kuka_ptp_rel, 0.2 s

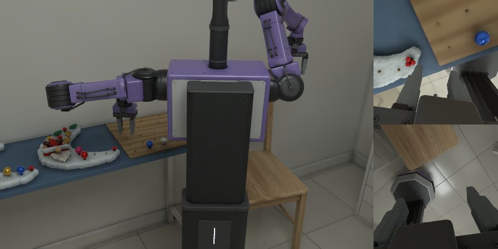R joints 160 -17 -28 108 47 -75 -14, 450 -348 344, 0 0 -100, 0 -100 0, 94. L joints 93 110 68 142 -77 -95 58, 284 367 123, 0 0 -100, -9 -100 0, 41. Torso joints 762. Base. Camera -1256 80 927, 89 2 -45, 2 -100 1

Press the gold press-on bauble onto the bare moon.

R: PTP_REL {A1 0.09, A2 -0.02, A3 -0.01, A4 0.10, A5 -0.01, A6 0.02, A7 -0.05}
L: PTP_REL {A1 0.56, A2 -14.85, A3 -0.53, A4 -2.50, A5 0.44, A6 1.70, A7 10.09}
